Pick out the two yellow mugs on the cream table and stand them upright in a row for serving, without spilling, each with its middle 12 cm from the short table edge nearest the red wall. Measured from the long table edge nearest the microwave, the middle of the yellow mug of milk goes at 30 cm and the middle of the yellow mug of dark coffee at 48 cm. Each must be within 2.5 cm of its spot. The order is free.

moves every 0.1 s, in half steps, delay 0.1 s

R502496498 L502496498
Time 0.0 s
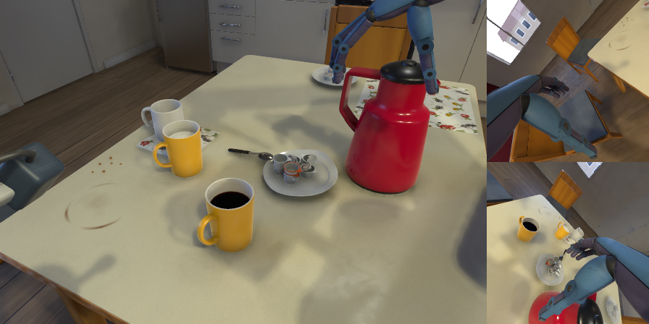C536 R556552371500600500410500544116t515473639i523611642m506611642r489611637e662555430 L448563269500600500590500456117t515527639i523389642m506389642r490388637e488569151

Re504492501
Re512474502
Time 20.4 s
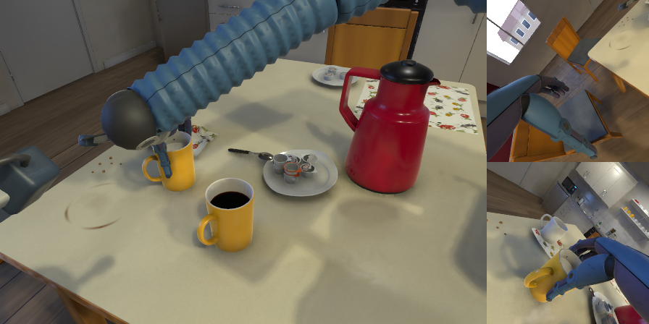C536 R462601394503595530510470595082t515498645i523595642m506596642r489591638e569509384 L448563269500600500590500456117t515527639i523389642m506389642r490388637e488568151

Rr501495499
R502496500
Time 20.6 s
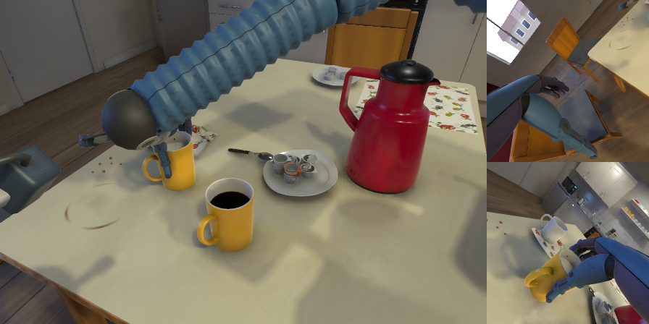C536 R462601394503595530510470595084t515497644i523595642m506596642r489592638e569509384 L448563269500600500590500456117t515527639i523389642m506389642r490388637e488568151

R502488500
R502476500e491494489
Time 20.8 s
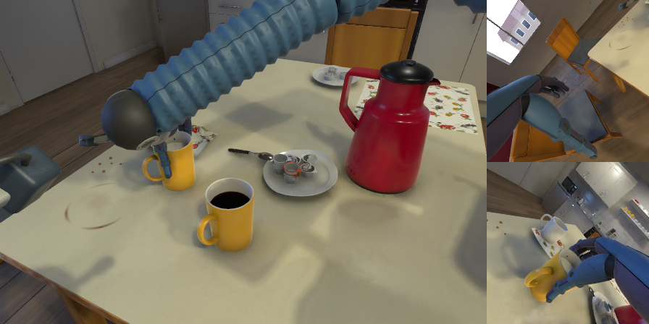C536 R462601394503595530510470595084t515498644i523596642m506597642r489592637e569509384 L448563269500600500590500456117t515527639i523389642m506389642r490388637e488568151

R501458492e496484487
R499444478e492480483
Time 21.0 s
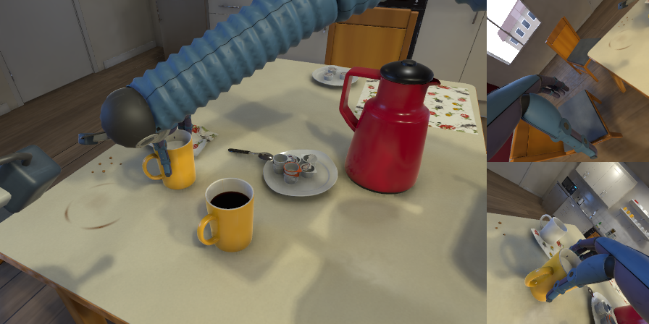C536 R461598394503595530510470595083t515498644i523596642m506597642r489592637e569506383 L448562269500600500590500456117t515527639i523389642m506389642r490388637e488568151

R496450457e487488478
R490452440e476490469 L502492500
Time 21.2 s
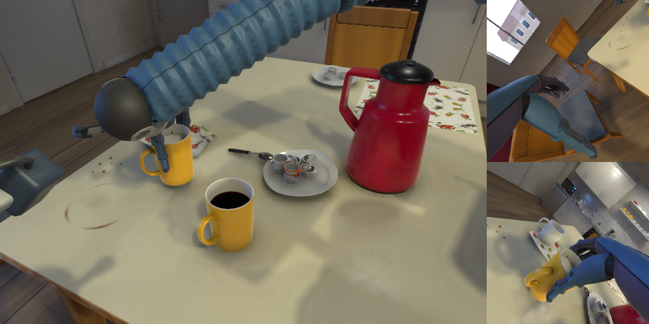C536 R461593389503595531510469595083t515498644i523596642m506597642r489592637e569503382 L448562269500600500590500456117t515527639i523389642m506389642r490388637e488568151

R489474420e465500457
R484488409e455506445
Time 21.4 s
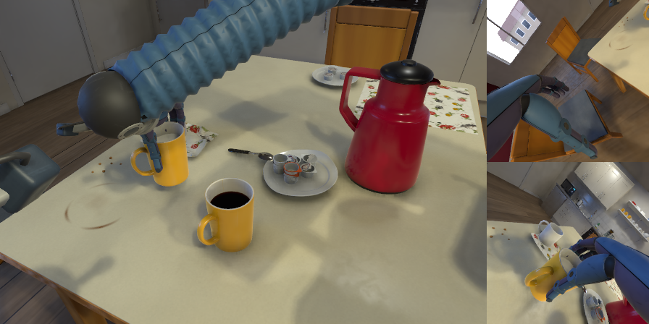C536 R459590381503595531510469595083t515498644i523596642m506597642r489592637e566502378 L448562269500600500590500456117t515527639i523389642m506389642r490388637e488568151

R483494403e455514445
R483490401502500500500e455512442
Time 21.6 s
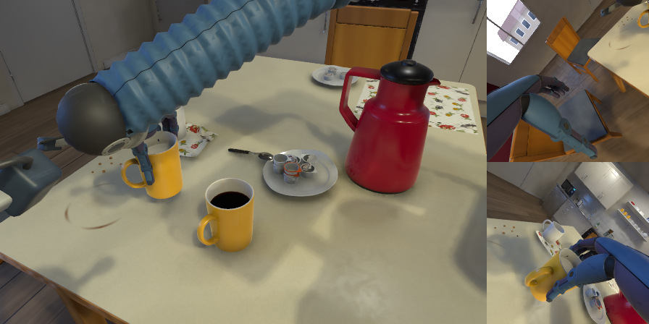C536 R457590371503595531510469595083t515498644i523596642m506597642r489592637e562502373 L448563269500600500590500456117t515527639i523389642m506389642r490388637e488568151

R487496403e456514440
R488506410e457524444
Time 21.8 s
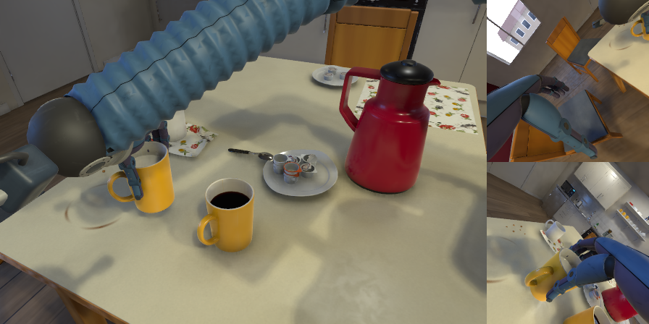C536 R455591360503595531510468594083t515498644i523596642m506597642r489592637e558503367 L448563269500600500590500456117t515527639i523389642m506389642r490388637e488568151

R489512430e464526453
R495524451t502535502m500486498e471530464
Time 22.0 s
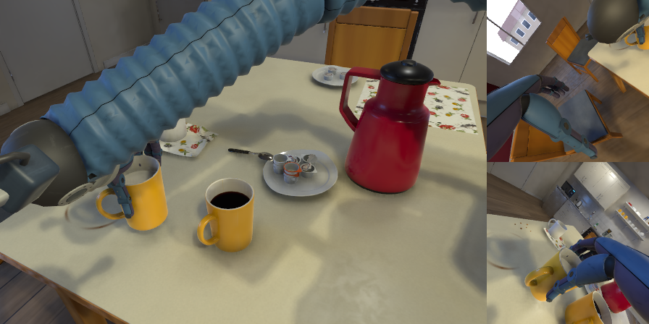C536 R454592352503595531510468594083t515498644i523596642m506597642r489592637e555505362 L448563269500600500590500456117t515527639i523389642m506389642r490388637e488568151

R498524473e479526475
R501516490 L504496503
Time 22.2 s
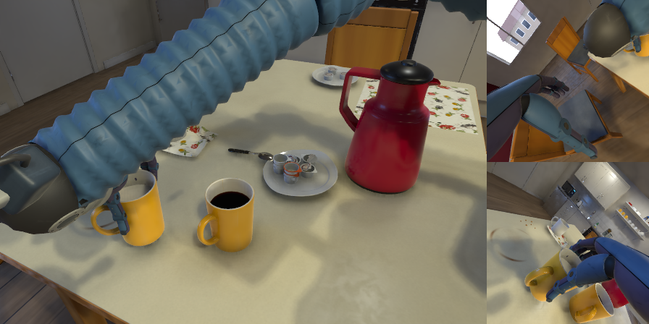C536 R453596348503595531510468594084t515498644i523596642m505597642r489592637e553507360 L448563269500600500590500456117t515527639i523389642m506389642r490388637e488568152

R503504496
hold
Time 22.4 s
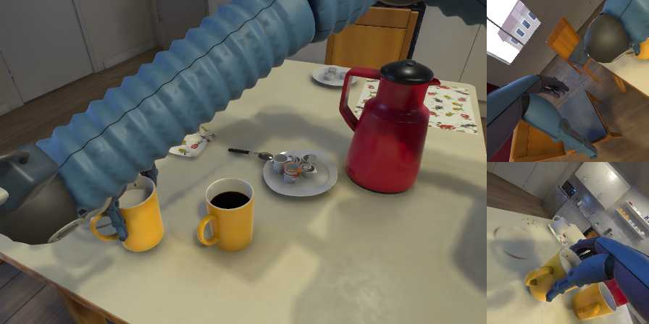C536 R453598348503595531510469594084t516499644i523596642m505597642r489593637e552508360 L448563269500600500590500456117t515527639i523389642m506389642r490388637e488568151

L502496500
hold
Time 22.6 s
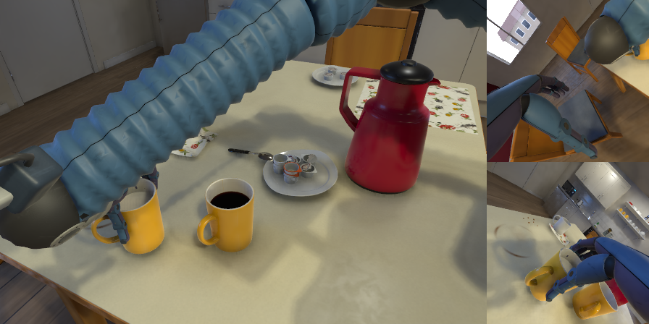C536 R453598348503595531510469594083t516499644i523596642m505597642r489593637e552508360 L448563269500600500590500456117t515527639i523389642m506389642r490388637e488568151

hold
hold
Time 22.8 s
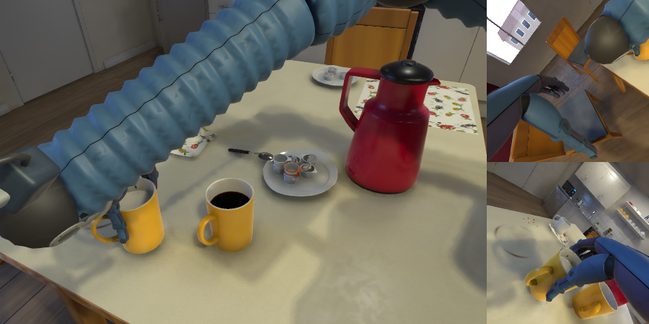C536 R453598348503595531510469594083t516499644i523596642m505597642r489593637e552508360 L448563269500600500590500456117t515527639i523389642m506389642r490388637e488568151

R502490500
hold
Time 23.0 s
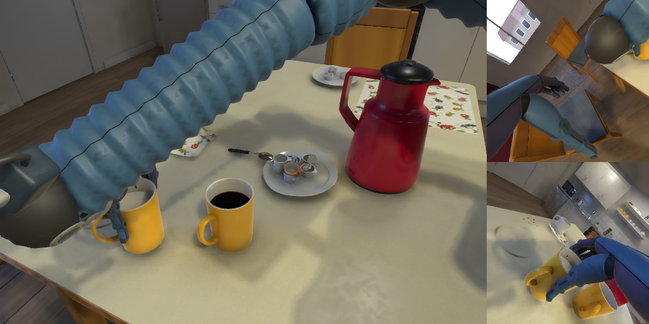C536 R453598348503595531510469594083t516499644i523596642m505597642r489593637e552508360 L448563269500600500590500456117t515527639i523389642m506389642r490388637e488568151

hold
hold
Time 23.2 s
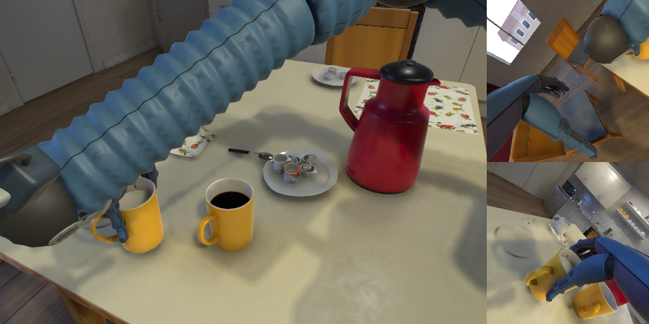C536 R453597348503595531510469594083t516499644i523597642m505597642r489593637e552508360 L448563269500600500590500456117t515527639i523389642m506389642r490388637e488568151

R504498501
R504502501
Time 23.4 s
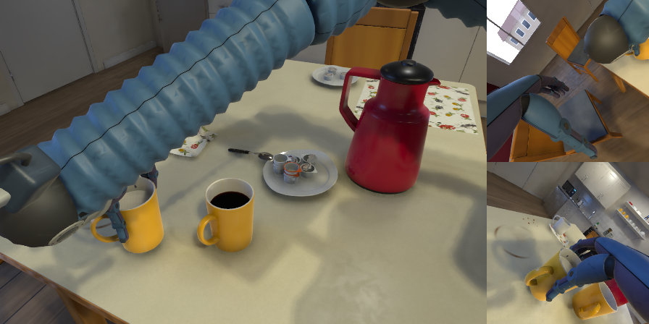C536 R453598348503595531510469594083t516499644i523597642m505597642r489593637e552508360 L448563269500600500590500456117t515527639i523389642m506389642r490388637e488568151

R502508500
R502510500
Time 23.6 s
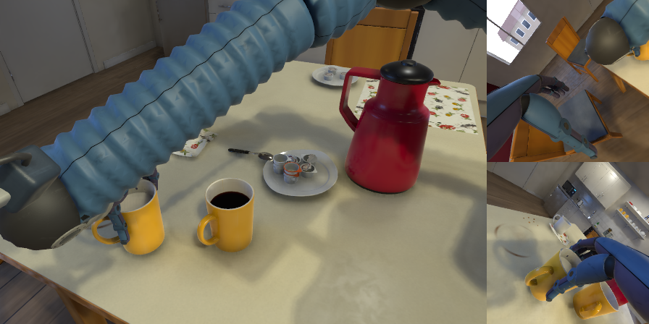C536 R453599348503595531510469594083t516499644i523597642m505597642r489593637e552508360 L448563269500600500590500456117t515527639i523389642m506389642r490388637e488568151

R504508499
R504502501
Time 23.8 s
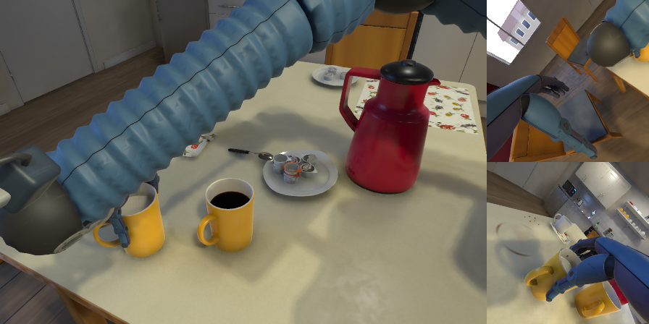C536 R453601348503595531510469594083t516499644i523597642m505597642r489593637e552510360 L448563269500600500590500456117t515527639i523389642m506389642r490388637e488568151

R502498500
hold
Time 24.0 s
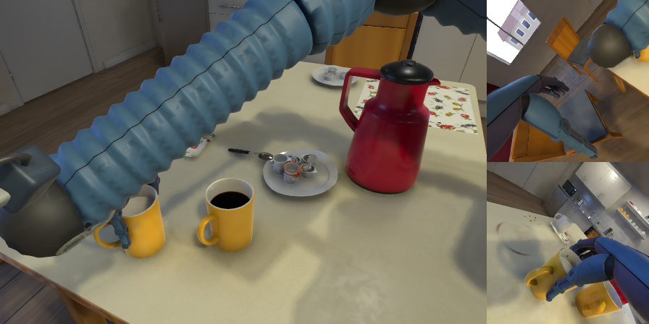C536 R453601348503595531510469594083t516499644i523597642m505598642r489593637e552510360 L448563269500600500590500456117t515527639i523389642m506389642r490388637e488568151

hold
Rt500525503i498480500m501488499r501495500
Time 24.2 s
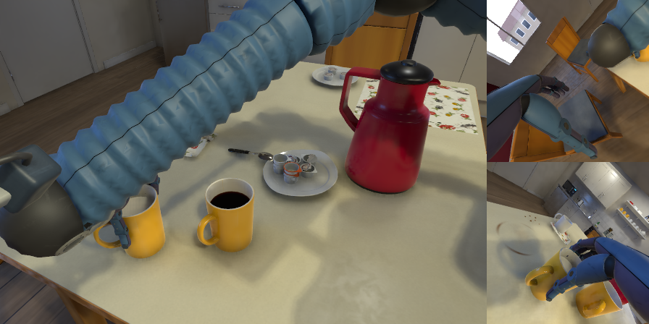C536 R453601348503595531510469594083t516499645i523597642m505598642r489593637e552510360 L448563269500600500590500456117t515527639i523389642m506389642r490388637e488568151

R504496501500500500500t500508502i499493501m500496500r500498500
Rt500499501i500500501m500501500r500501500
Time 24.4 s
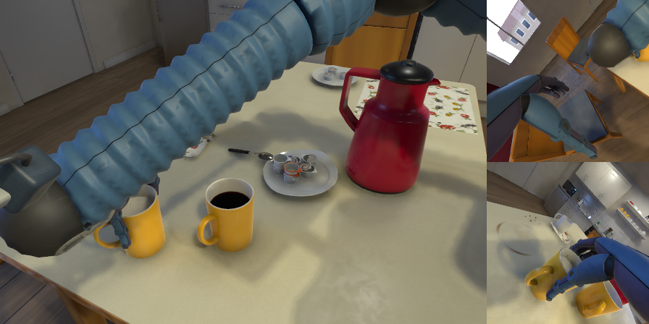C536 R453601348503595531510469595083t516500645i523597642m506598642r489593637e552510360 L448563269500600500590500456117t515527639i523389642m506389642r490388637e488568151

Rt500497501i500501500
Rt500500499m500501500r500501500
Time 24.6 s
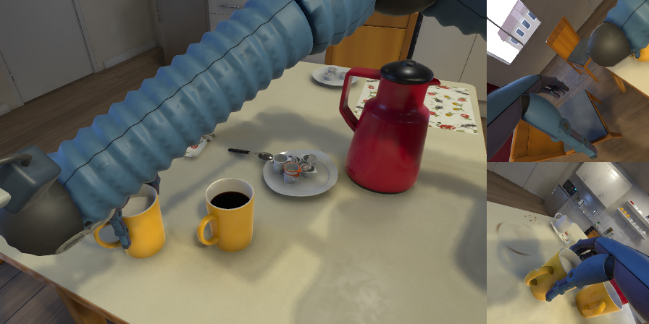C536 R453601348503595531510469595086t516498646i523599643m505599642r489594637e552510360 L448563269500600500590500456117t515527639i523389642m506389642r490388637e488568151

Rt500499498i500501500m500501500r500501500
Rt500495498i500502500m500503500r500503500
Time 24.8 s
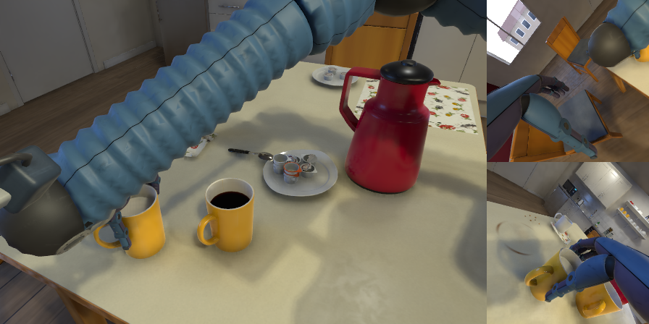C536 R453601348503595531510469595088t516497644i523600642m505600642r489595637e552510360 L448563269500600500590500456117t515527639i523389642m506389642r490388637e488568151

Rt500490499i500506500m500507500r500509500
Rt500485498i499510500m500511500r501514500
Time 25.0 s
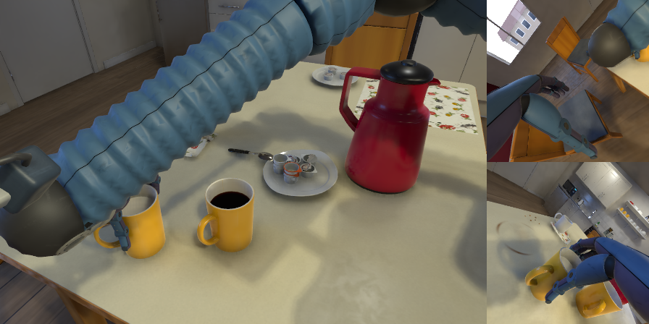C536 R453601348503595531510469594094t516493644i523602642m506603642r489598638e552510360 L448563269500600500590500456117t515527639i523389642m506389642r490388637e488568151

R502490500t500481495i499511499r501513500
R502480502i500506499r500508500
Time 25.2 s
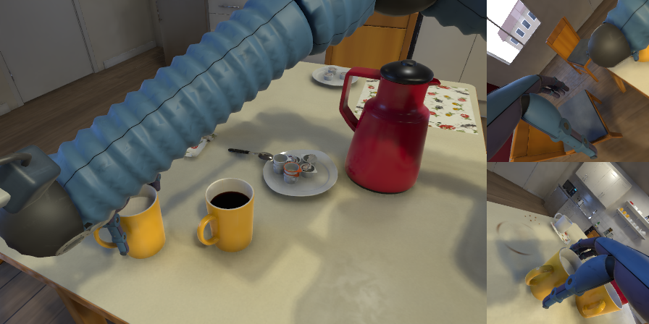C536 R453601348503595531510469594114t516482642i523610642m506610642r490608638e552510360 L448563269500600500590500456117t515527639i523389642m506389642r490388637e488568151

R502460502t500491497i500501500m500501500e503486494
R504434501r500501500e503470490
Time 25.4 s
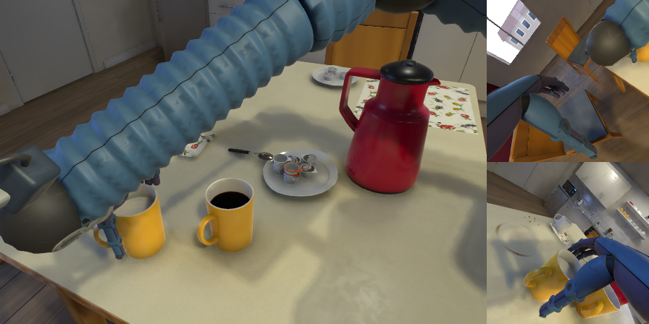C536 R453597348503595531510469594116t516475639i523612642m506611642r489611638e552508360 L448563269500600500590500456117t515527639i523389642m506389642r490388637e488568152

R508416501e509462495
R514408502500498500500e518456504
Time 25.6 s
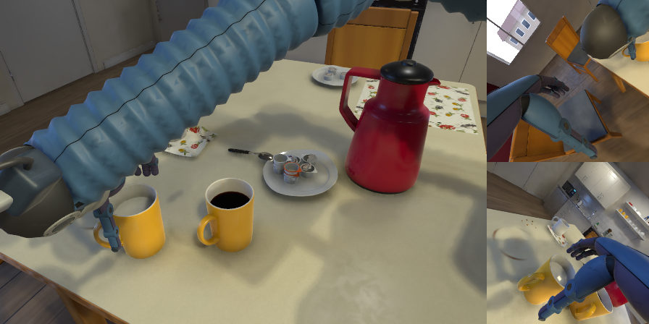C536 R453589348503595531510469594116t515473639i523611642m506611642r489611638e554502360 L448563269500600500590500456117t515527639i523389642m506389642r490388637e488568152

R532424504500494500500e526458518
R555442508500492500500e538460535
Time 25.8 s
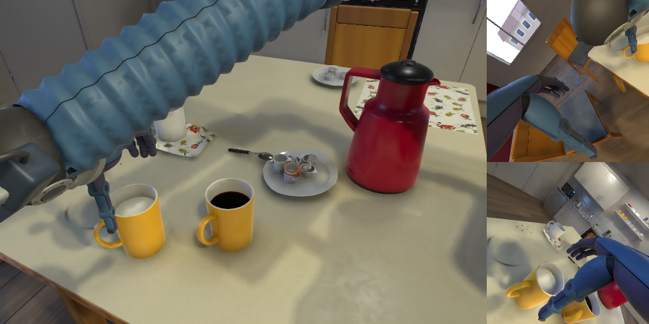C536 R456581348502595531508469595116t515473639i523611642m506611642r490611638e558497362 L448563269500600500590500456117t515527639i523389642m506389642r490388637e488568152

R577458510498490500500e550458549
R595474511498488500500e558464560
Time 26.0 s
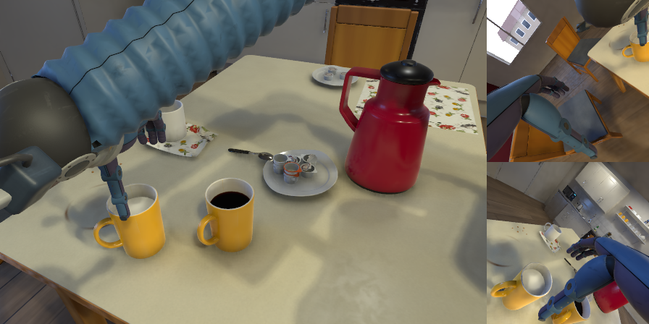C536 R464576349501595531505469595116t515473639i523611642m506611642r490611638e564491368 L448563269500600500590500456117t515527639i523389642m506389642r490388637e488568152

R608488511500486500500e562470563
R612500511500488498500e561476559
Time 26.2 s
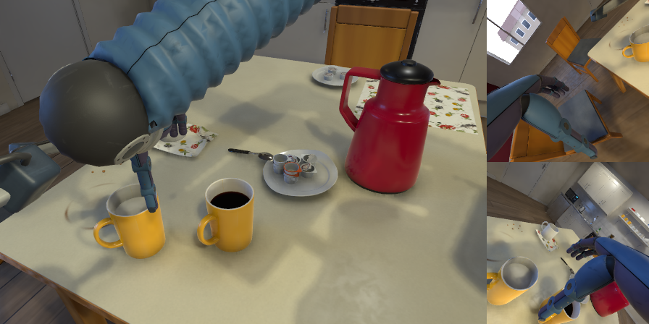C536 R475575350499595531500469595116t515473639i523611642m506611642r490611638e571487375 L448563269500600500590500456117t515527639i523389642m506389642r490388637e488568152

R606510510498490498500e554486552
R586518508498492498500
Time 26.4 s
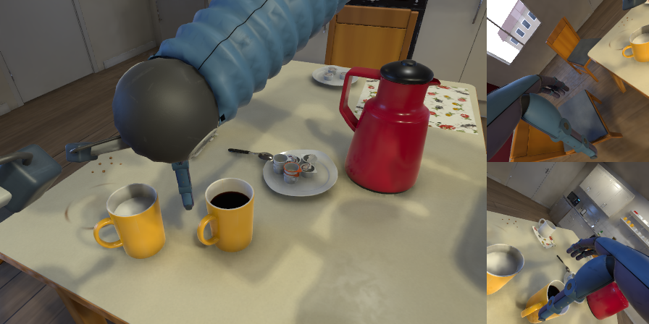C536 R486576351498595531496469595116t515473639i523611642m506611642r490611638e578484382 L448563269500600500590500456117t515527639i523389642m506389642r490388637e488568151

R560524506
R532522504500498498500
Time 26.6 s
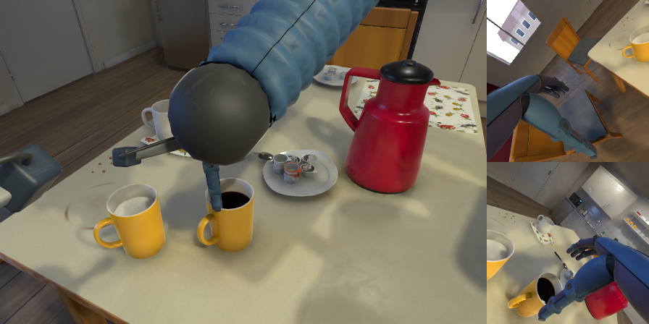C536 R492578351497595531494469595116t515473639i523611642m506611642r490611638e581484384 L448563269500600500590500456117t515527639i523389642m506389642r490388637e488568151

R514516502
hold
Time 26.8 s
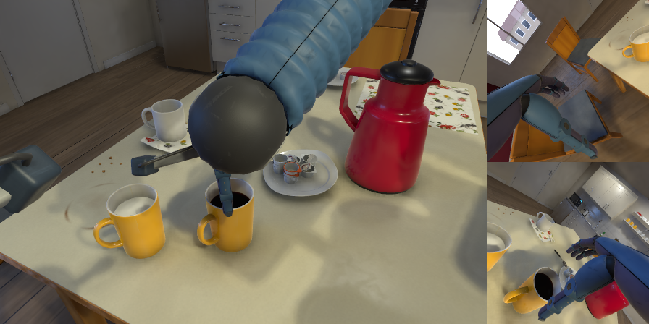C536 R494581352498595531493469595116t515473639i523611642m506611642r490611638e582486386 L448563269500600500590500456117t515527639i523389642m506389642r490388637e488568151

hold
hold
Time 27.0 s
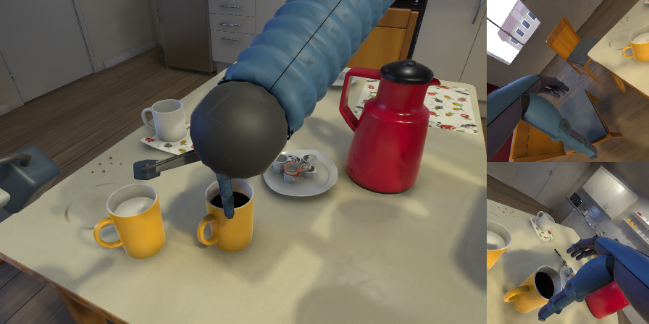C536 R494581352498595531493469595116t515473639i523611642m506611642r490611638e582486386 L448563269500600500590500456117t515527639i523389642m506389642r490388637e488568152

hold
R502498502
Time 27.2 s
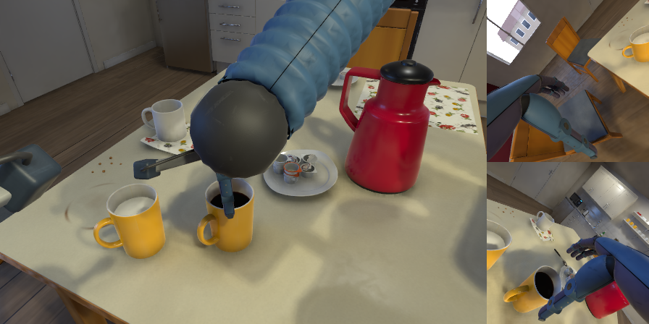C536 R494581352498595531493469595116t515473639i523611642m506611642r490611638e582486386 L448563269500600500590500456117t515527639i523389642m506389642r490388637e488568152

R500498500
hold
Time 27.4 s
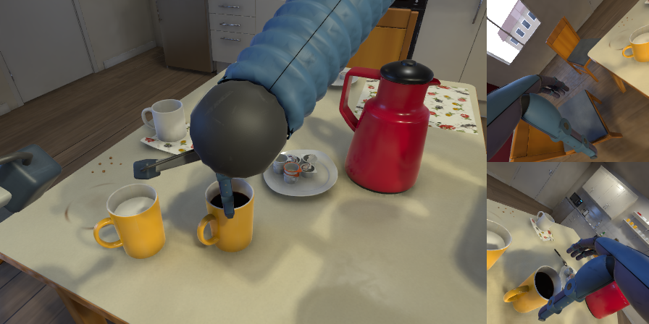C536 R494581352498595531493469595116t515473639i523611642m506611642r490611638e582486386 L448563269500600500590500456117t515527639i523389642m506389642r490388637e488568151

hold
hold
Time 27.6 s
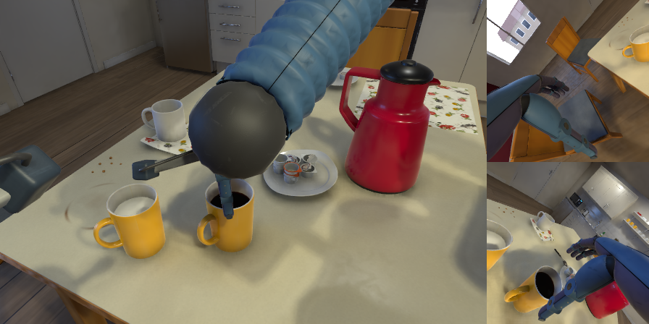C536 R494581352498595531493469595116t515473639i523611642m506611642r490611638e582486386 L448563269500600500590500456117t515527639i523389642m506389642r490388637e488568151

R504508501t500506502i500497500m500497500r500498500
R502522500t500508503i500495500m500495500r500495500
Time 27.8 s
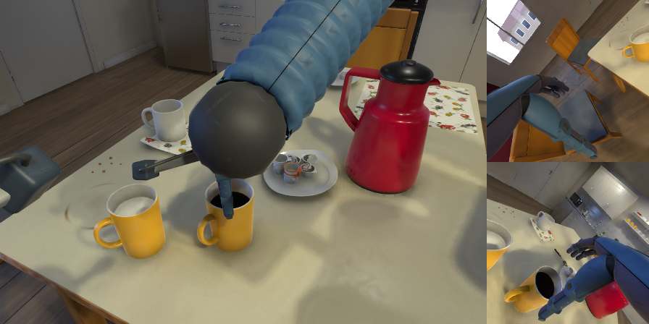C536 R494582351498595531493469595116t516474639i523611642m506611642r490611638e581486386 L448563269500600500590500456117t515527639i523389642m506389642r490388637e488568151

R502546500t499509502i500495500e476530495
R502564500500502500500t499508501i500495500m500495500r500496500e471540494
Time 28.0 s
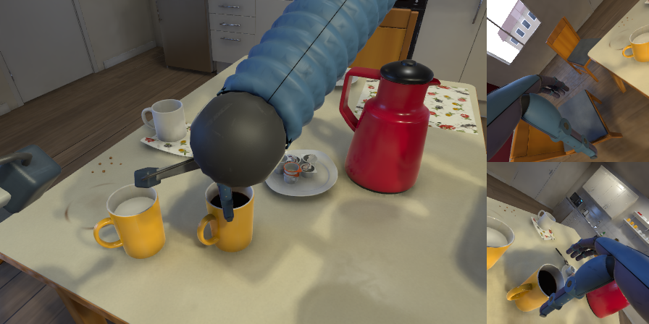C536 R494587351498595531493469595112t515480641i523607642m506607642r490607638e580489386 L448563269500600500590500456117t515527639i523389642m506389642r490388637e488568151

R502568500t500508502i500495500m500495500r500495500e470546496
R502560500t500508502i500495500m500495500e474542497
